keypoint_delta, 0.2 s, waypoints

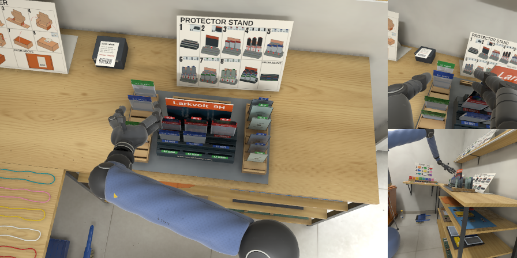R -183 1105 491, 11 48 87, 99 -15 -4, 94, tips 0 -59 177, 15 57 178, -15 57 178. Base. Camera 2200, 0 93 36, 100 0 0

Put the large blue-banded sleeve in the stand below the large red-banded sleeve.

R485524543495490506504491504t500500500i500500500m500500500 B500500500
